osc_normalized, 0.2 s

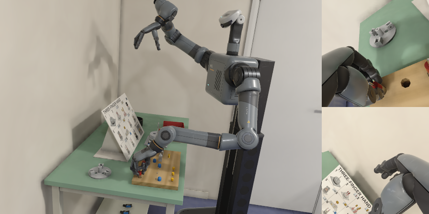R 500 -72 587, 0 0 -100, 100 0 0, 96, tips 17 -13 122, 29 106 123, 6 107 125, -18 107 121. L 544 275 50, 0 0 -100, -100 4 0, 7, tips 17 -36 123, 25 -60 124, 6 -59 124, -13 -40 61. Base. Camera 692 1313 679, -20 -94 -29, -98 18 8

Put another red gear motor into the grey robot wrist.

[0.000, 0.000, 0.000, 0.000, 0.000, 0.000, -1.00, 0.000, 0.000, 0.000, 0.000, 0.000, 0.000, 0.000, 0.000, 0.000, 0.000, 0.000, 0.000, 0.000, 0.000, 0.000, 0.000, 0.000, 0.000, 1.00, 0.000, 0.000, 0.000, 0.000, 0.000, 0.000, 0.000, 0.000, 0.000, 0.000, -0.006, -0.020, 0.000, 0.000, 0.000]
